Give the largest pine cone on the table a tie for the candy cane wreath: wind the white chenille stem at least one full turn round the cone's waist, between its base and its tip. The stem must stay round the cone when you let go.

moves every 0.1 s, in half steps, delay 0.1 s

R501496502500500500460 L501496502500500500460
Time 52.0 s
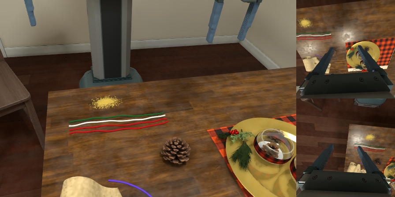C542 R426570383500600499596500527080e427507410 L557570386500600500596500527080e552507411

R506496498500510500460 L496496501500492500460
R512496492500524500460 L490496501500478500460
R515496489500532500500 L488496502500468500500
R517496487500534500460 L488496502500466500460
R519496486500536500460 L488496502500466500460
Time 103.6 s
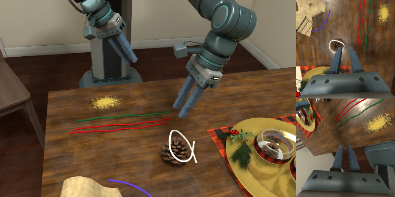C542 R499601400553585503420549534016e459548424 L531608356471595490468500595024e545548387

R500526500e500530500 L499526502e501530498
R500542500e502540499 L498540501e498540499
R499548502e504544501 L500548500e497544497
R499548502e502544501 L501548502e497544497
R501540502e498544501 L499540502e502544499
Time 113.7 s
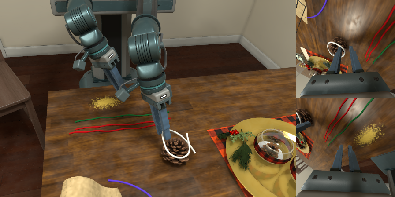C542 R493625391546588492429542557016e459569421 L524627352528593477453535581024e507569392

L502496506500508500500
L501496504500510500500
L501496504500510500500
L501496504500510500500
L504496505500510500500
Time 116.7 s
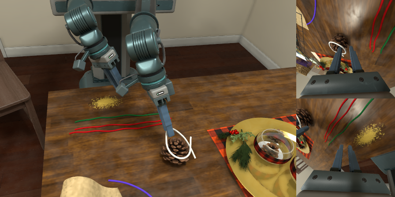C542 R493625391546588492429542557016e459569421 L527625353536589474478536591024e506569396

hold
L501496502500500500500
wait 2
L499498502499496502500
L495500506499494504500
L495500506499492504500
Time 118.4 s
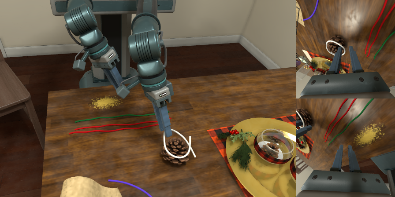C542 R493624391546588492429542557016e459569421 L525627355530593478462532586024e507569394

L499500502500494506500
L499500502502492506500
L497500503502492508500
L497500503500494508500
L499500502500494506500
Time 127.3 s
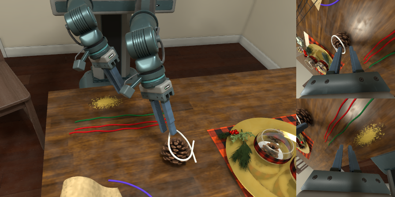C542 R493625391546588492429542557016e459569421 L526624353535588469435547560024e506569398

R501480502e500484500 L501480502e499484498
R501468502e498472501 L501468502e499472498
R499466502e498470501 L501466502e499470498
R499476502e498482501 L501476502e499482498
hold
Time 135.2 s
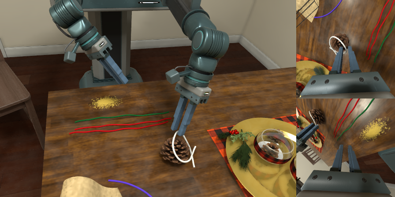C542 R493614391561579488441555559016e451565424 L532624353482594471441514579016e540565397

R499498502 L499498502
R499506502e499510498 L500506500e499510498
R500510500e499516498 L500510500e499516498
R500508500e499512496 L501508502e499512498
hold
hold
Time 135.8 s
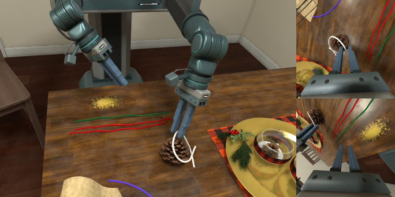C542 R493617391561579488441555559016e451567424 L532626353482594471441514579016e540567397

L501496502500500500484
hold
L498496501
hold
hold
L501496502
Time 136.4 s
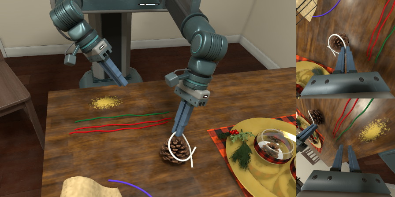C542 R493617391561579488441555559016e451567424 L532626353482594471441513579004e540567397

hold
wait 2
L501494504493504496500
L501490504486508490500
L499488504484510488500
L499486504484510488500
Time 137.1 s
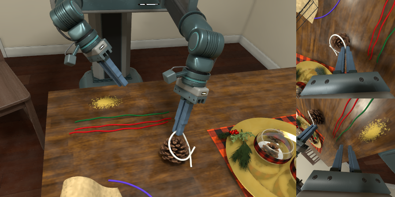C542 R493617391561579488441555559016e451567424 L532626354485593466445521581004e538567400

R501496502 L500484506483510491500
L500482506483508491500
L502480506481508491500
L501478504481508491500
L501478504483508491500
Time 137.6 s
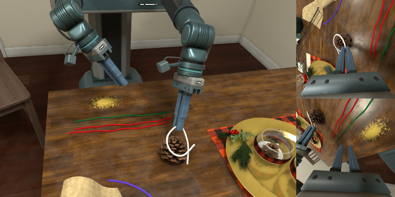C542 R493617391561579488441555559016e451567424 L532622355490587451455539580004e535567409

L499478504482508489500
L500474506480508489500
L500472506481508491500
L500470506479506494500
L501470504482506495500
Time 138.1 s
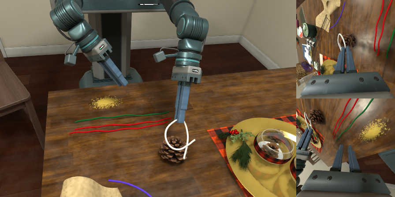C542 R493617391561579488441555559016e451567424 L532616356493578438465557574004e533567419

L501480504489504497500
hold
hold
hold
R501488498494504495500 L500492500498498492500
R501480496486510490500 L499490498494498487500
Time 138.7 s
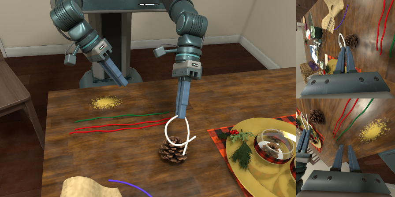C542 R493617391561579488441555559016e451567424 L532613356493573432467562571004e533567423

R501474496482512489500 L499488498493498485500
R503472495482512489500 L500488500493498485500
R502470493484510488500 L500488500494498487500
R500468494483510486500 L502486499494498487500
R501466496483510486500 L501486498494498487500
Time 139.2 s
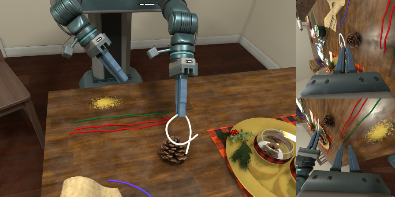C542 R494611389566569472452568555016e448567432 L532611355504570429474570567004e528567425

R503466497486510488500 L500486500494498487500
R501478498491506492500 L500490500
R500490500 L501494502499500496500
hold
hold
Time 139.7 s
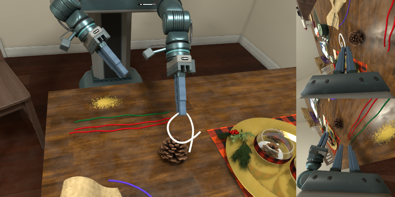C542 R494605388569560461462577551016e446567438 L533609355510567426480574564004e524567426

L500498500
R501506502e499510498 L500506500e501510498
R501522502e500526500 L501522502e502526499
R501540502e501538498 L499540502e502538499
R501548502e503544497 L499550502e501544496
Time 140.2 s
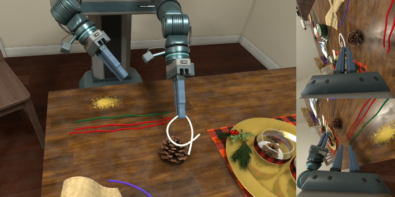C542 R494609388569560461462577551016e446570438 L533613355510567426480574564004e524570426

R501550502e503544497 L501552502e503544495
R499546502e501544498 L501546502e503544497
R498536501e496544501 L501536502e501544504
R498518501e496528501 L499518502e499528504
R501502502
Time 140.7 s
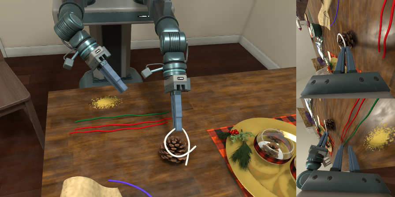C542 R494621388570560461462577551016e446582438 L533625355510567426480574564004e524582426

hold
hold
hold
R501498502 L501500502
R499508502e500512500 L501508502e502512499
R498520501e499524498 L500520500e502524499
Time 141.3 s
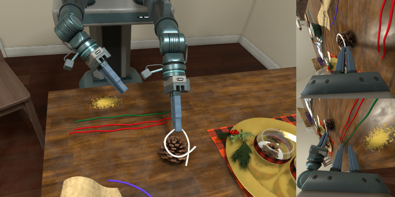C542 R494621388570560461462577551016e446583438 L533626355510567426480574564004e524583426

R500526500e499530498 L500526500e502530499
R501518502e500522500 L501518502e502522499
hold
hold
hold
hold
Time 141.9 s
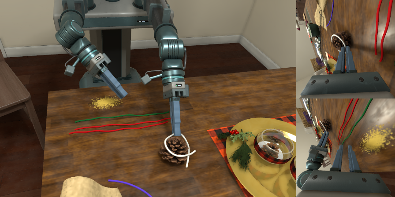C542 R494626388570560461462577551016e446588438 L533630355510567426480574564004e524588426

L499498502501498496500
L497498503502498493500
L497498503503498491500
L499498504503496491500
L497498505503496491500
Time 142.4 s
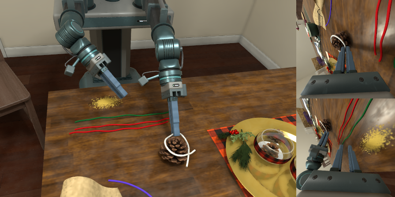C542 R494626388570560461462577551016e446588438 L532631355515567428483574565004e522588426

L497498505503496491500
L497496503503496489500
L499496502503496489500
L499496504503498491500
L497496505504498493500
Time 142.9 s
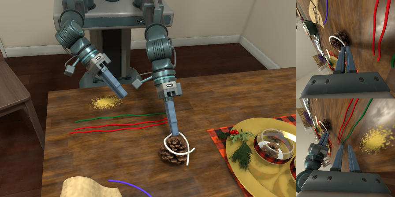C542 R494626388570560461462577551016e446588438 L532631356524568430488573567004e517588425

L497496503501498496500
L501496502
hold
L501498502500500500500
hold
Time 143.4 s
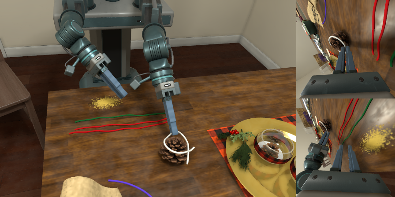C542 R494626388570560461462577551016e446588438 L532631356527567431489573567004e515588425

L500496500501500496500
L499494498502502493500
L498494499501504491500
L498492499501504491500
L499492498500502492500
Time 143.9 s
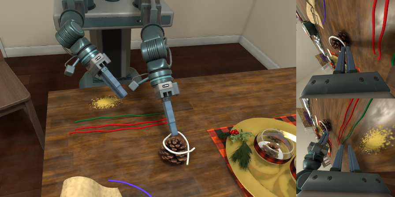C542 R494626388570560461462577551016e446588438 L531630356529567432494573569004e514588424

L499494498500502494500
hold
L499496502
hold
hold
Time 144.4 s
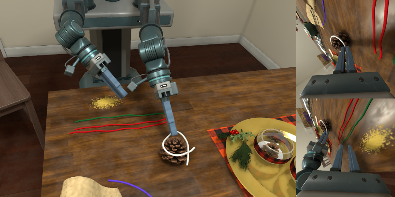C542 R494626388570560461462577551016e446588438 L531630355531566431498573569004e512588423

L501496502500500500510
hold
hold
hold
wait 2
L500496500500500500505
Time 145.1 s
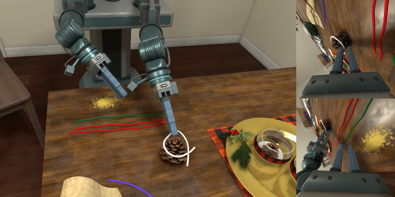C542 R494626388570560461462577551016e446588438 L531630355531566431498573569014e512588424

hold
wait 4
L501496502500500500505
hold
hold
hold
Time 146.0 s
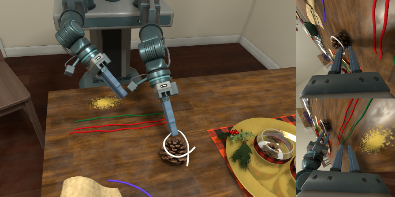C542 R494626388570560461462577551016e446588438 L531630355531566431498573569022e512588423

hold
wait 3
L497490509497500497500
L493482517494502494500
L489478520492502494500
L491478519492502494500
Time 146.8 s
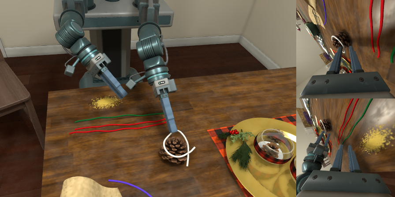C542 R494626388570560461462577551016e446588438 L530628357532563429501575567024e511588426

L493480519492502494500
L493478519492502494500
L491478519491502492500
L491480517494502494500
L495486512496502495500
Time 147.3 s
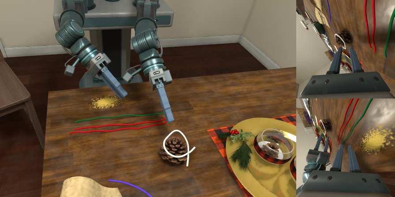C542 R494626388570560461462577551016e446588438 L528623362535555424507579561024e508588434

hold
hold
hold
R501496502500500500540 L490492522498500499540
R501496502500500500540 L482488543495502497540
R501496502500500500540 L476484553494502495540
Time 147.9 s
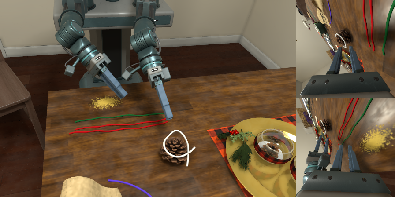C542 R494626388570560461462577551016e446588438 L527622364535553423509580560024e506588438

R500496500500500500540 L479486548494502495540
R500496500500500500540 L486490529498502499540
R499496502500500500531 L497494511
L501496502500500500500
hold
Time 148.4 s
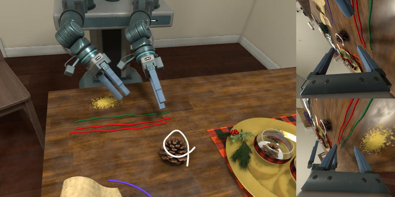C542 R494626388570560461462577551056e446588438 L523620374535550421512582557080e503588449

hold
hold
hold
hold
hold
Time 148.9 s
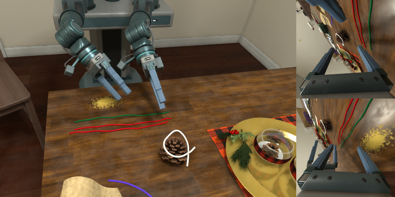C542 R494626388570560461462577551080e446588438 L523620374535550421512582557080e503588449

R501488502e502490499 L501488502e499490498
R501472502e502474499 L501470502e499474498
R501454502e500460500 L501454502e500460500
R501444502e498456501 L501444502e498456501
R500440500e497456503 L501440502e499456502
R500442500e496456501 L501442502e499456502
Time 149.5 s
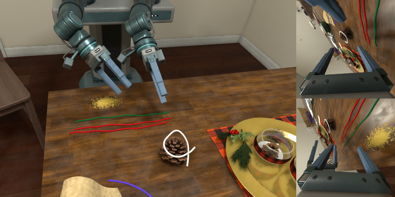C542 R494618388570560461462578551080e446581438 L523612374535549421512582556080e503581449

R501450502e500456500 L501452502e499456498
R501466502e504462499 L500466500e500462494
R501484502
hold
hold
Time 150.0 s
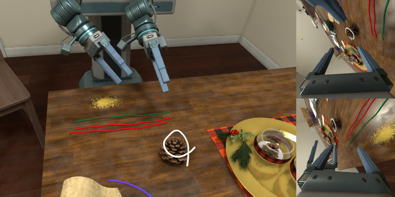C542 R494608388570560461462577551080e446570438 L523602374535550421511581557080e503570448

L499496504
hold
hold
L500496500
hold
hold
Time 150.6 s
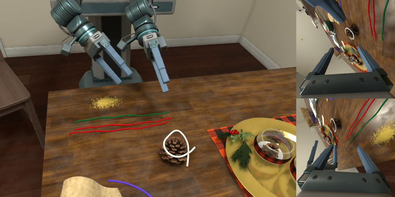C542 R494609388570560461462577551080e446571438 L523602374535550421512582557080e503571449

hold
hold
hold
hold
hold
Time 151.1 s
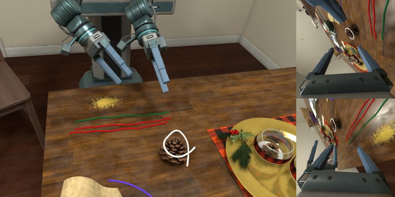C542 R494609388570560461462577551080e446571438 L523602374535550421512582557080e503571449

hold
hold
hold
hold
hold
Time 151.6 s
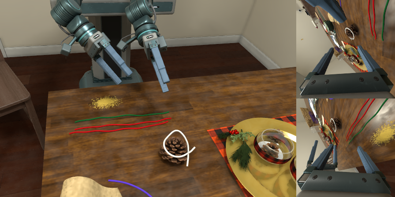C542 R494609388570560461462577551080e446571438 L523602374535550421512582557080e503571449

done
